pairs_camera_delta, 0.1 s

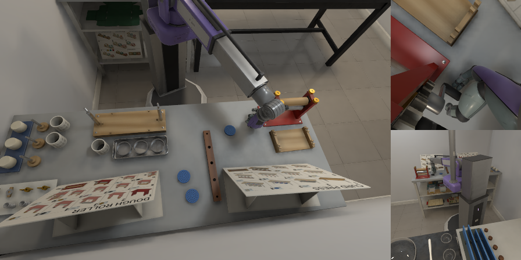R 302 -76 964, -12 -45 88, -3 89 45, 40, tips 15 20 122, 24 74 123, 6 75 123, -9 31 78, -18 32 70. Base. Camera 1705, 7 -43 -90

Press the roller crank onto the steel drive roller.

position x=+3 y=-3 z=+6 rotation rx=-0.1 ry=+0.1 rz=+0.0 grip=+1 thumb thumb_x=+0 thumb_y=+0 thumb_z=+0 index index_x=+0 index_y=+3 index_z=+0 middle middle_x=+0 middle_y=+1 middle_z=+0 ring ring_x=+0 ring_y=+0 ring_z=+0 little little_x=+0 little_y=+0 little_z=+1 | base forward=+0 left=+0 turn_left=+0.0
